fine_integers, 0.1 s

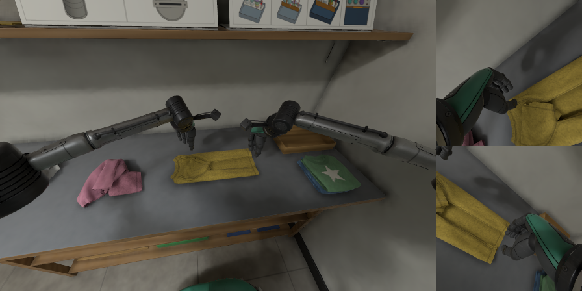R 533 -225 882, -11 0 -99, 99 2 -11, 25, tips 15 26 124, 21 66 125, 4 67 125, -12 67 122, -28 69 109. L 602 21 885, -6 1 -100, -100 -1 6, 25, tips 15 -27 125, 21 -67 125, 4 -67 125, -13 -67 122, -27 -69 109. Base. Head -9 34. Camera 151 -13 1283, 73 -12 -68, -15 -99 2
53254,-22505,88226,-21438,-21823,1183,2516,1501,2640,12422,2090,6644,12534,411,6668,12505,-1237,6742,12150,-2756,6918,10912,60204,2050,88486,22072,-21833,-711,2529,1504,-2671,12486,2058,-6718,12503,410,-6681,12511,-1250,-6721,12176,-2745,-6892,10933,0,0,0,-1509,5996

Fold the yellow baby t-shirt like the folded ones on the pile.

53377,-22629,88283,-21301,-22064,1121,3166,1501,2140,12422,2090,7244,12534,411,7169,12505,-1236,7242,12150,-2756,7418,10912,60017,1977,88543,21882,-22027,-720,3062,1504,-2171,12386,2058,-7218,12503,410,-7181,12511,-1250,-7221,12176,-2745,-7492,10933,7,11,1,-1535,5996
